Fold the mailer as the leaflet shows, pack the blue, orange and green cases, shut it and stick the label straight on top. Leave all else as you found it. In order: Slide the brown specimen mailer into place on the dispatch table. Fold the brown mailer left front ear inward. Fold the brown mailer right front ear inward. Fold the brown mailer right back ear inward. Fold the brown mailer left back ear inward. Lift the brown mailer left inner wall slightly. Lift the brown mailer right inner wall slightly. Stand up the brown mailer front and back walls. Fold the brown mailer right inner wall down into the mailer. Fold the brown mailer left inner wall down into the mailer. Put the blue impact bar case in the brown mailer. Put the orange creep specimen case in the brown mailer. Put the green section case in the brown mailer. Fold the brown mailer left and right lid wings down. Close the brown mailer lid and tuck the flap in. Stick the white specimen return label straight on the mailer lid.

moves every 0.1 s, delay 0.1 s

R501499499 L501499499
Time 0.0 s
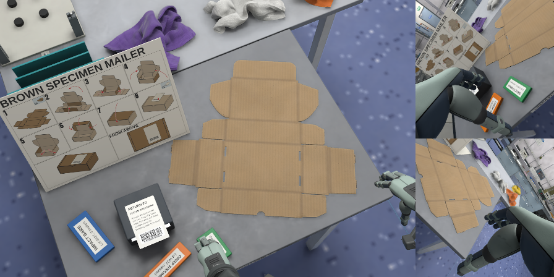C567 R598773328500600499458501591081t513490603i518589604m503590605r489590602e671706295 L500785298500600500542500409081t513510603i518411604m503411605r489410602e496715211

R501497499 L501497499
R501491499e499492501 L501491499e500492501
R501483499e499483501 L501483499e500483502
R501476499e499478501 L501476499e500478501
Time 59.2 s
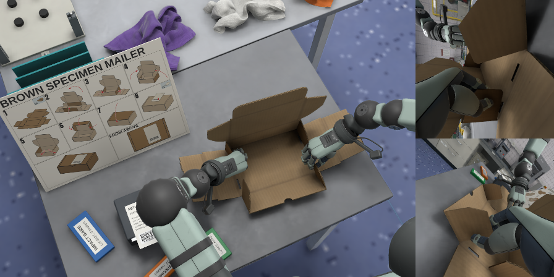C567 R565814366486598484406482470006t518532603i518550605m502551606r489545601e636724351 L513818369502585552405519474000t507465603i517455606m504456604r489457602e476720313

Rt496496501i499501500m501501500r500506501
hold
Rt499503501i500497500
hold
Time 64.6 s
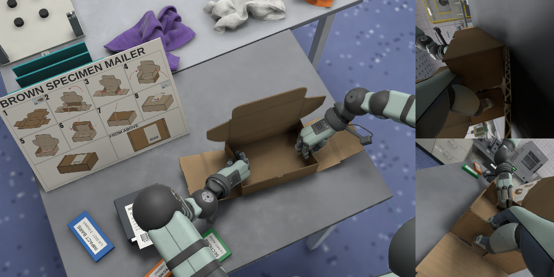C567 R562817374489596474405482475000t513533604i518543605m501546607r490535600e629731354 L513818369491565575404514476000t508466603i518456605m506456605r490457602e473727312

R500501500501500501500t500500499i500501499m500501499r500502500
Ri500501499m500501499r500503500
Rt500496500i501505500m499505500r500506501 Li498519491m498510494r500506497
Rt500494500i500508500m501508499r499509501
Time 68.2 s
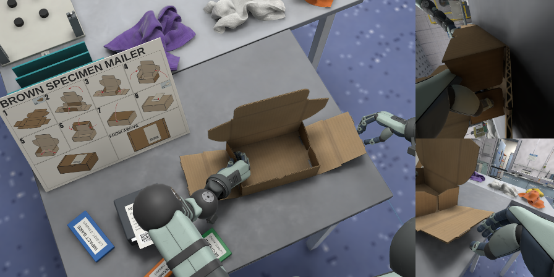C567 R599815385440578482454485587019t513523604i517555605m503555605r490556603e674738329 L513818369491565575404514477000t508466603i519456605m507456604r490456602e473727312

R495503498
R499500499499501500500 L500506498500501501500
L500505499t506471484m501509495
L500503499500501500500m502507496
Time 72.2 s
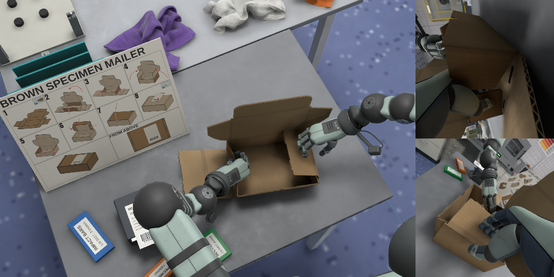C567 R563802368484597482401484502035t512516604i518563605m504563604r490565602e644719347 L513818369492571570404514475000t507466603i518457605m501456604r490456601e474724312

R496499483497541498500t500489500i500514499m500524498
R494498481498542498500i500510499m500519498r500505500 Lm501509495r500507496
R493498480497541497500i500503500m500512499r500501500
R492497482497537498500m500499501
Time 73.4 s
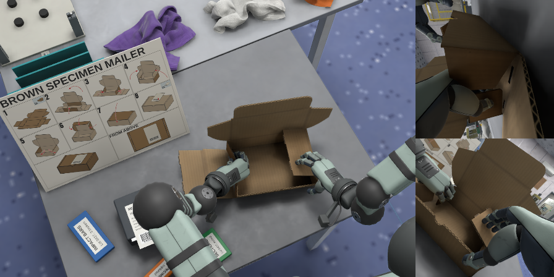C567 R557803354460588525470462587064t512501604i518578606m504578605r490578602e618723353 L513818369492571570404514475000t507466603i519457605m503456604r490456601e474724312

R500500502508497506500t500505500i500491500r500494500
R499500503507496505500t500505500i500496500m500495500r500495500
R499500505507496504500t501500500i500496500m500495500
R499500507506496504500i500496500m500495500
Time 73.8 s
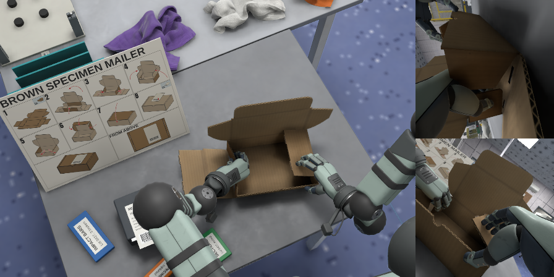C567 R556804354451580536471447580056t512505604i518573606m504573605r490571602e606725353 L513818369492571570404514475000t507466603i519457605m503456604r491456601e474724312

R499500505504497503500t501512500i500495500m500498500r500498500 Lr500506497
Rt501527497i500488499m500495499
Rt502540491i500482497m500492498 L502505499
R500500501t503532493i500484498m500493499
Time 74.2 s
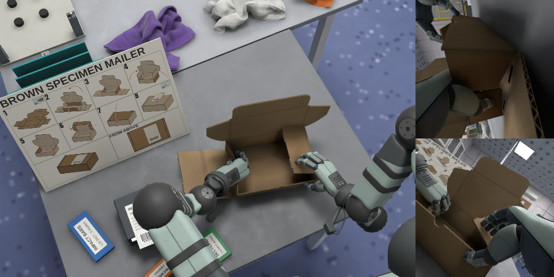C567 R556804356447576538470441575041t513514604i518567605m504568605r490568602e600725351 L513818369492570571404514475000t507466603i519456605m503456604r490456601e474724312

Rt501519495i500486497m500490499r500498500
Rt498483504i500505501m500499501r500495500 Lr501507496
Rt498472505i500512501m500504501r500499500
Rt498467504i500517502m500509502r500503500
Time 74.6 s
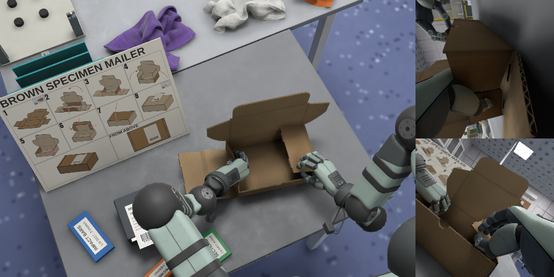C567 R556803357447575539470441575018t513529602i518558604m504561604r490565602e600725351 L513818369492570571404515475000t507466603i519456605m503456604r490456601e474724312

Rt499477502i500515501m500508501
Rt498478501i500504500m500506501
Rt497479499i500498499
Rt497478499
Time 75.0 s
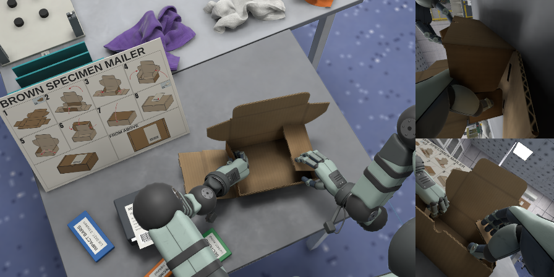C567 R556802357446575539471440575040t515518604i518573606m503569605r490569602e600724351 L513818369492571570404515475000t507466603i519456605m503456604r490456601e474724312

Rt496477499i500497500
Rt496478499i500497500
Rt495478499m500498500
R501506498t495474498i500501501m500501500r500503500
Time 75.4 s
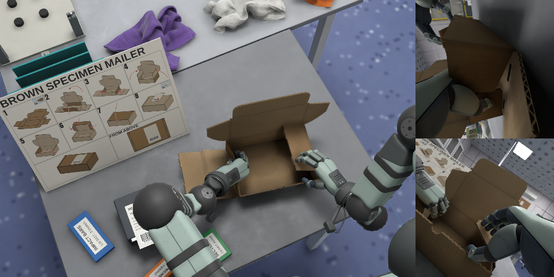C567 R556802357446575539471440575043t515515604i518570605m503571606r490569602e600724351 L513818369492571570404514475000t507466603i519456605m503456604r490456601e474724312

R503501497499500499500t495469496i500505501m500505500r500507500
R504496496498500499500t494465494i500509500m500508499r500508500
R505497496498500499500t493468492i500509499r500506500 Lm502510494r501507497
R506500495498500499500t495481495i500503500m500502500
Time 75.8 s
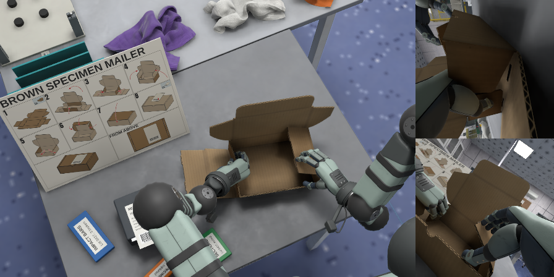C567 R556800356447576537471442576060t515502605i518574606m503574606r490575602e601722351 L513818369493571570404515476000t507466603i518457605m503456604r490454601e474724312

R505500495498500499500t500507501i500490500m500495500
R504499496498500499500t503529504i499481500m500491500 Lt509470484i498513494m498512493r501509495
R504501496t503536502i499478499m500490499
R503505497t502532500
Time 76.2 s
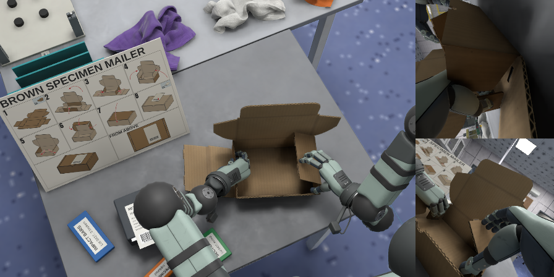C567 R558800355448578535470445578063t511497604i517571606m503573605r490578602e603721351 L513818369493571570404514476000t507466603i518459604m506456604r490453602e474724312

R502510498t500492499i501516500m500508501 Li499512494m502510495r501507497
R501513501t500481499i501523499m500510501
R498512505t499478499i502525498
R495507508t500489499i501515497e484502496 Lt509470483m498512493r500506497
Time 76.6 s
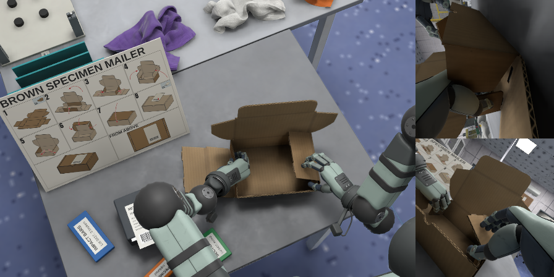C567 R560804354448578535470445578051t513511606i517573606m503574606r490578602e601724352 L513818369493571570404514476000t507466603i518458605m506456604r491454601e474724312

R494505509t499491499i500501500m500501500e484500495
R492503509t500493499i499494501e482498493
R490501509i499492502e480495492
R490500508t500499499i500495501e482497492 Li498514493m500511494
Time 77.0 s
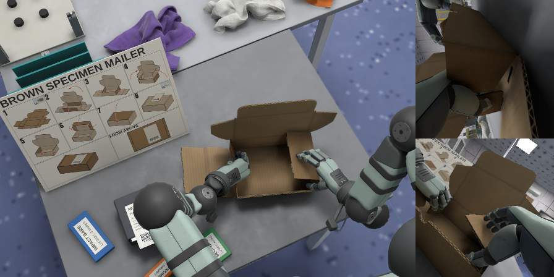C567 R557805358448578535470445578069t512500605i518583605m503579605r490578602e595724350 L513818369493571570404514475000t507466603i518458605m504456604r491454601e474724312

Rt500502500e486497493
R497501501t500503500
Ri500499500 Lt509470483m498513492
Rm500498501
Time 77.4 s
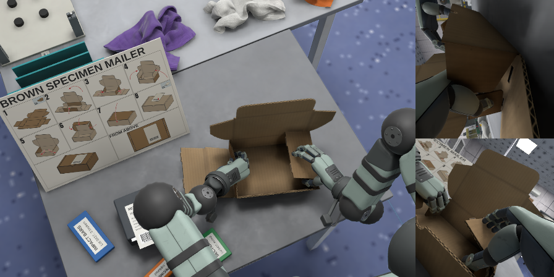C567 R555805361448577536470444577066t513500604i518578605m503579605r490578602e591722348 L513818369493571570404514475000t507466603i518457605m507456604r491454601e474724312

R499500499
R499490499496502497500 Lm499512493
R498479500493506493500
R496468501490510488500e505445481
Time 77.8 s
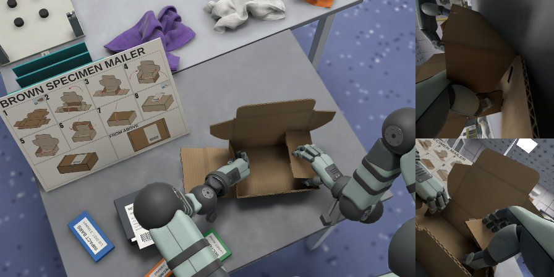C567 R555804361449579535470446579064t513501604i518578605m503578605r490578602e591719347 L513818369493571570404514475000t507466603i518457605m505456604r491454601e474724312

R495464502487513485500t500502501i500499500m500498500r500498500e504433469
R494472499487512485500i500496500m500496500r500494500e505444470 L500505499496502499500t510470483m498513492r500505498
R494483498488510486500i500492500m500492500r500491500 L500505499492502497500
R496489502489509488500t500499500i500490500m500490500r500489500 L501504500490502496500
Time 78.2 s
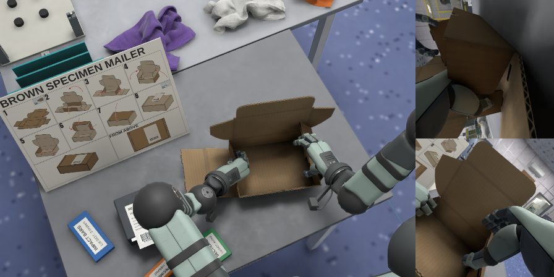C567 R553791361474593525476468592061t513501605i517575605m503575606r490574602e595693336 L513818369495573568404515476000t507466603i518457605m505456604r490454601e474723312

R498491503490506489500i500489500m500489500r500489500 L501504501489501496500
R504496501494493493500i500489500m500489500r500489500 L500504501489501496500m500512493
R512501500497479497500i500489500m500494500r500495500 L500504500490501496500
R517505500499472500500t500499500i500495500m500494500r500495500e573507516 L500504500493501498500
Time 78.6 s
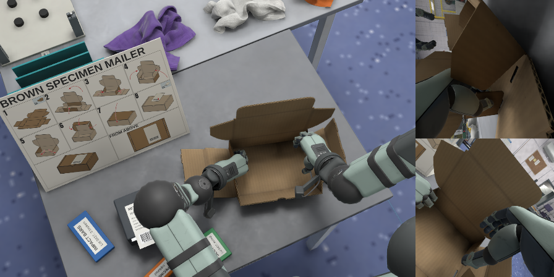C567 R553788362486598515475482595051t513501605i517564606m503563606r490563602e601690335 L513818369500581558405518475000t507466603i518457605m504456604r490454601e475721312

R517505501499471500500t500503500m500498499r500497500e570508508 Lm502509495
R515504499499470500500t501518500i500492498m500494498e562511503
R514505499499468500500t500502500i500498500m500498500e559519503
R513507498500467501500t500501499m500499500e550525503
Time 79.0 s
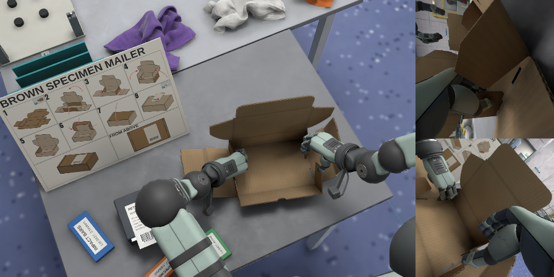C567 R559790361482598506438484577041t513504605i517557605m503558605r490558602e630693339 L513818369501584554405518475000t507465603i518457605m502456604r490454601e475720312

R512510498499466501500t499499500e535525503 Lm502510494
R509512497499466500500t500506499
R505513496499466500500t500510500 L500505499
R502514495499467500500t500511500 Lm501512493
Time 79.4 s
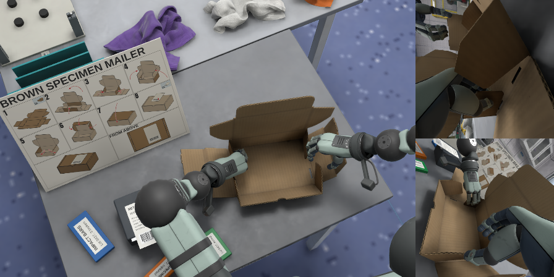C567 R564794360480598495409483538036t512508605i517556605m503557605r490557602e645702340 L513818369501584554405518474000t507465603i518457605m503455604r490454601e475720312

R502515495499467500500t500507500
R502511496499474500500t500506500
R501505497499487500500t500506499i500498499m500499500
Rt501517496i500491498m500495499
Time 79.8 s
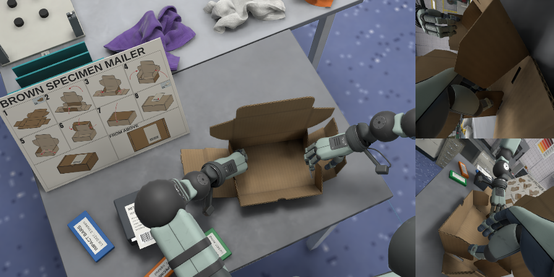C567 R565799358483598485402482495026t513518605i517556605m503557605r490557602e641707344 L513818369501584554405518474000t507465603i518457605m504455604r490454601e475720312

Rt500502500i500501500m500500501
Rm500501501
R499504501501499496500
R499512502504497488500m500501500
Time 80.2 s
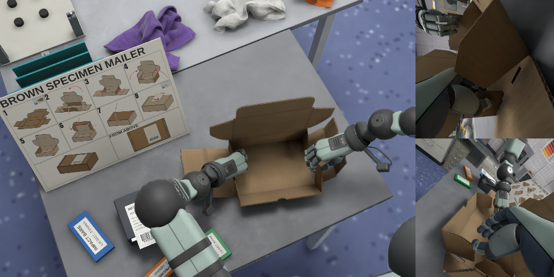C567 R565799358484597484402482492017t513525604i517554605m503555606r490557602e640707345 L513818369501584554405518474000t507465603i518457605m504455604r490454601e475720312

R498519502505495484500t500502500i500496500m500496499r500497500
R497522501504495485500t500504499i500498499m500498499r500495500
R498518499503497490500t501515496i500492498m500495498
R499511499502499495500t500502500i500498500m500498500r500499500
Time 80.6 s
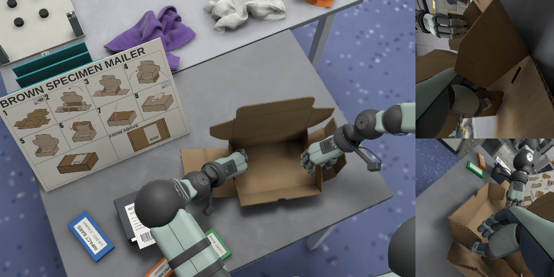C567 R565808359506599490401504484016t513525604i517554605m503554605r490554602e625705347 L513818369501584554405518474000t507465603i518457605m504455604r490454601e475720312

R500505499t500501501i500498501m500496501r500497500
Rt499498502i500499501m500497501r500495500
Rt500501501i500496500m500496500
Rt500504500i500495500m500495500r500495500 Lt511470483i498516492r501505498
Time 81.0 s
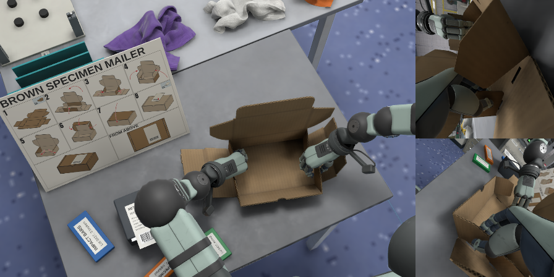C567 R565810359508599491401507484010t513528604i517551605m503550605r490551602e624706348 L513818369501584554405518474000t507465603i518457605m504455604r490454601e475720312

R500500500t500505500i500495500m500495500r500495500
Rt500505500i500495500m500495500r500495500
Rt500504500i500495500m500495500r500496500 Lr500504499
Rt501510496i500495498m500497498r500495500
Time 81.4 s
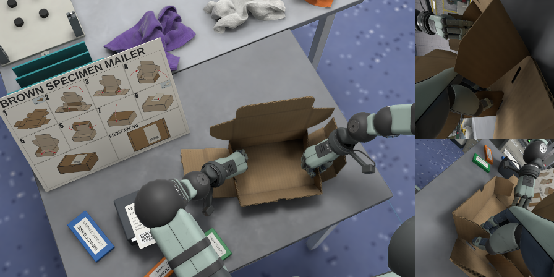C567 R565810359508599491401507484002t513531605i517546605m503545606r490545602e624706348 L513818369501584554405518474000t507465603i518457605m504455604r491454601e475720312

Rt503523489i499489494m501495496r500497499
Rt505533480i499484490m501492494r501495498
Rr501494497
R500500499t504531482i499483491m500491495
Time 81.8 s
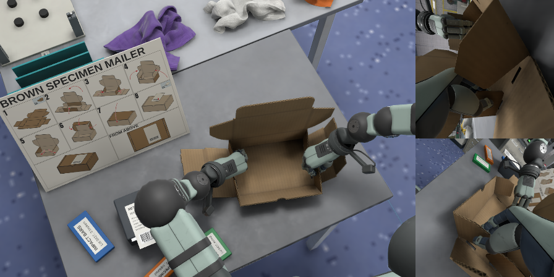C567 R565810359508599491402507484000t513533604i517543604m504544605r489543603e624706348 L513818369501584554405518474000t507465603i518457605m504455604r490454601e475720312

R499502503497500499500
R497505509492500497500
R496507514491499497500i498484492m502491496
R496508516495498498500
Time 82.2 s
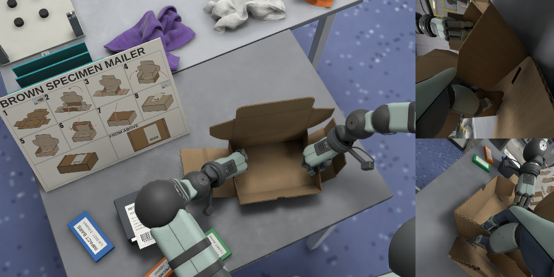C567 R565811360510598485402507483000t513533604i518543604m502543604r489543603e622708349 L513818369501584555405518474000t507465603i518457605m504455604r490454601e475720312

R496509517499497499500
R497510516501496500500r501492496
R497510514501496500500
R498509511501497500500
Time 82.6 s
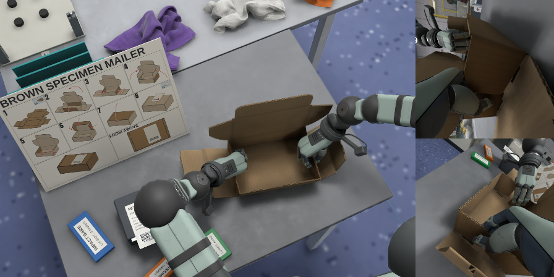C567 R563815368513597481403508477000t514534604i518543604m503544606r489542602e617716352 L513818369501584555405518474000t507465603i518456605m504455604r490454601e475720312

R498507507501498500500m502489493r501497499
R500505503
R501504502m500487492r500503502
hold
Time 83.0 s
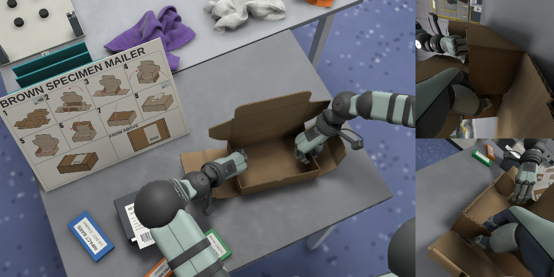C567 R562816370513597481404508475000t513534604i519542604m508545606r490536600e616718352 L513818369501584555405518474000t507465603i518456605m504455604r490454601e475720312

hold
L501505498504502502500
L501505497510503504500
Rt505531482m497486492 L501505497513504505500
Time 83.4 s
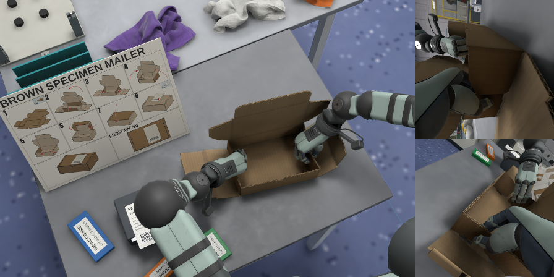C567 R563816370513597481404508475000t513534604i519542604m507545606r490537600e616718352 L513818369500581559405518476000t508465603i518456605m504455604r490454601e474722312

L501504497513504505500
L500504497514504506500
L500504497513503505500
L501503498508502503500
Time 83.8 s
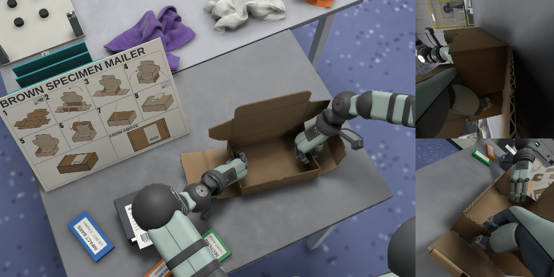C567 R563816370513597481404508475000t513534604i519542604m505545606r490537600e616718352 L512818369498569572403515483000t508465603i518456606m504455604r490454601e473726312

L501504498
hold
R501502500
Rt504524488i498489495m499488493
R500501500t501509497i499496498m499496498r500501500
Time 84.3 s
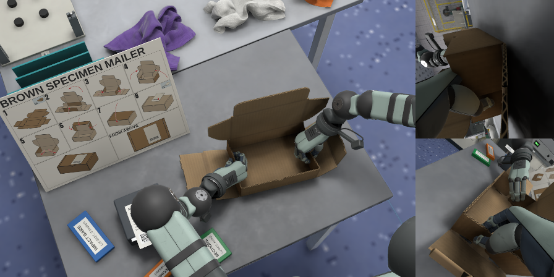C567 R563816371513597481404508475000t513534604i518543604m506545606r490538601e616718352 L512818369497565576402515484000t509465603i518456606m504456604r491454601e473727312

R500500500500500501500t500499500i500501500m500501500
hold
Rt500499500i500501500m500501500r500502500
hold
Rt500498500i500503500m500503500r500505501
